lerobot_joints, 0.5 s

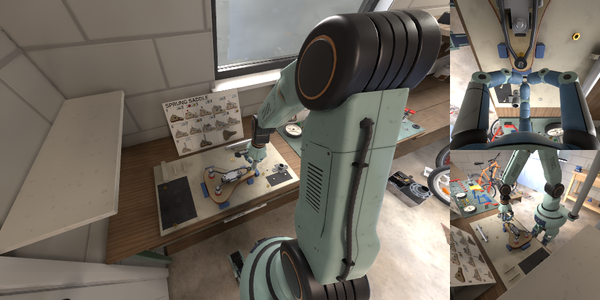R joints 14 19 123 3 31 14, 373 -94 102, 0 0 -100, 87 -50 0, 10, tips 0 -13 133, 11 6 133, -12 7 133. Torso joints 283. Base. Head -22 51. Camera 43 182 709, 59 -23 -77, -37 -93 0
{"j1.pos": 13.6, "j2.pos": 18.6, "j3.pos": 123.3, "j4.pos": 3.3, "j5.pos": 30.9, "j6.pos": 13.6, "grip.pos": 7, "thumb_x.pos": 0.0, "thumb_y.pos": -12.8, "thumb_z.pos": 132.8, "index_x.pos": 11.1, "index_y.pos": 6.0, "index_z.pos": 132.8, "middle_x.pos": -11.6, "middle_y.pos": 6.5, "middle_z.pos": 132.6, "t1.pos": 283.3, "forward.pos": 0.0, "left.pos": 0.0, "turn_left.pos": 0.0, "pan.pos": -21.6, "tilt.pos": 50.8}

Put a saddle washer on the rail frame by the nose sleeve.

{"j1.pos": 11.0, "j2.pos": 16.8, "j3.pos": 125.1, "j4.pos": 3.1, "j5.pos": 31.1, "j6.pos": 16.3, "grip.pos": 0, "thumb_x.pos": 0.0, "thumb_y.pos": -11.1, "thumb_z.pos": 131.2, "index_x.pos": 8.1, "index_y.pos": 4.1, "index_z.pos": 130.8, "middle_x.pos": -9.0, "middle_y.pos": 5.2, "middle_z.pos": 130.7, "t1.pos": 283.3, "forward.pos": 0.0, "left.pos": 0.0, "turn_left.pos": 0.0, "pan.pos": -21.5, "tilt.pos": 50.8}
